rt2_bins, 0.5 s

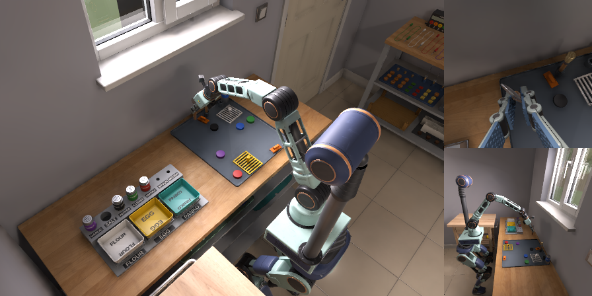R 711 -65 205, 53 -3 -85, -5 -100 0, 12. Base. Camera -187 792 1364, 42 -50 -76, -74 -67 4

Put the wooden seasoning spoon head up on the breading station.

0 103 221 146 128 128 195 254 128 128 128
